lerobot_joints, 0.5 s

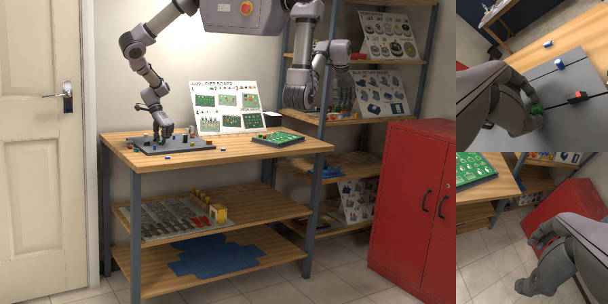R joints -15 3 140 0 -100 0, 313 -288 283, -21 -5 -98, 98 0 -21, 60, tips 15 9 125, 24 84 126, 5 84 125, -14 85 122, -36 84 110. L joints -35 44 87 83 -68 -123, 99 444 31, 1 1 -100, 20 98 1, 10, tips 15 -29 124, 22 -64 126, 5 -44 74, -11 -40 66, -27 -38 59. Torso joints 659. Base. Camera -1494 -800 564, 84 47 -27, 50 -86 6
{"right_j1.pos": -15.0, "right_j2.pos": 2.9, "right_j3.pos": 139.9, "right_j4.pos": -0.3, "right_j5.pos": -100.0, "right_j6.pos": 0.0, "right_grip.pos": 63, "right_thumb_x.pos": 15.3, "right_thumb_y.pos": 9.2, "right_thumb_z.pos": 124.6, "right_index_x.pos": 23.9, "right_index_y.pos": 84.2, "right_index_z.pos": 125.7, "right_middle_x.pos": 5.0, "right_middle_y.pos": 84.2, "right_middle_z.pos": 125.3, "right_ring_x.pos": -14.2, "right_ring_y.pos": 84.8, "right_ring_z.pos": 121.7, "right_little_x.pos": -35.9, "right_little_y.pos": 84.4, "right_little_z.pos": 109.5, "left_j1.pos": -34.7, "left_j2.pos": 43.9, "left_j3.pos": 87.3, "left_j4.pos": 83.4, "left_j5.pos": -68.3, "left_j6.pos": -123.3, "left_grip.pos": 11, "left_thumb_x.pos": 15.1, "left_thumb_y.pos": -28.6, "left_thumb_z.pos": 123.8, "left_index_x.pos": 22.0, "left_index_y.pos": -64.1, "left_index_z.pos": 125.5, "left_middle_x.pos": 5.0, "left_middle_y.pos": -43.7, "left_middle_z.pos": 74.0, "left_ring_x.pos": -11.3, "left_ring_y.pos": -39.7, "left_ring_z.pos": 65.7, "left_little_x.pos": -27.1, "left_little_y.pos": -37.6, "left_little_z.pos": 59.2, "t1.pos": 658.5, "forward.pos": 0.0, "left.pos": 0.0, "turn_left.pos": 0.0}

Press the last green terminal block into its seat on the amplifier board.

{"right_j1.pos": -14.9, "right_j2.pos": 2.6, "right_j3.pos": 139.9, "right_j4.pos": -0.5, "right_j5.pos": -100.0, "right_j6.pos": -0.2, "right_grip.pos": 63, "right_thumb_x.pos": 15.4, "right_thumb_y.pos": 8.8, "right_thumb_z.pos": 124.5, "right_index_x.pos": 24.0, "right_index_y.pos": 84.4, "right_index_z.pos": 125.7, "right_middle_x.pos": 5.0, "right_middle_y.pos": 83.7, "right_middle_z.pos": 125.3, "right_ring_x.pos": -14.6, "right_ring_y.pos": 85.5, "right_ring_z.pos": 121.7, "right_little_x.pos": -35.8, "right_little_y.pos": 84.3, "right_little_z.pos": 109.7, "left_j1.pos": -34.7, "left_j2.pos": 43.9, "left_j3.pos": 87.4, "left_j4.pos": 83.4, "left_j5.pos": -68.2, "left_j6.pos": -123.3, "left_grip.pos": 0, "left_thumb_x.pos": 15.1, "left_thumb_y.pos": -37.9, "left_thumb_z.pos": 124.8, "left_index_x.pos": 21.5, "left_index_y.pos": -54.7, "left_index_z.pos": 125.6, "left_middle_x.pos": 5.0, "left_middle_y.pos": -43.7, "left_middle_z.pos": 74.1, "left_ring_x.pos": -11.3, "left_ring_y.pos": -39.9, "left_ring_z.pos": 65.4, "left_little_x.pos": -27.4, "left_little_y.pos": -37.7, "left_little_z.pos": 58.9, "t1.pos": 658.6, "forward.pos": -0.1, "left.pos": 0.1, "turn_left.pos": 0.0}
